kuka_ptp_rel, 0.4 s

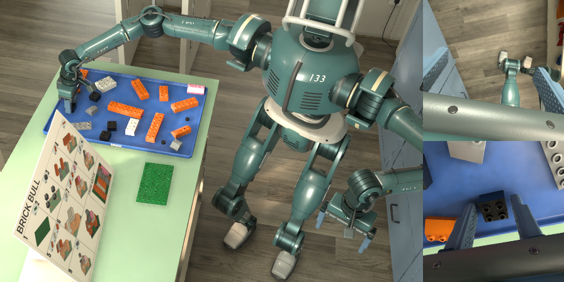R joints 79 77 -100 52 -84 68 -139, 390 -697 27, 3 -11 -99, 92 40 -1, 44. L joints 108 64 -97 103 100 -97 39, 441 329 220, 0 0 -100, 0 -100 0, 110. Torso joints 366. Base. Camera 1268 391 1335, -59 -34 -74, -56 82 8

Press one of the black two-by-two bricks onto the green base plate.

R: GRIP(0.0)
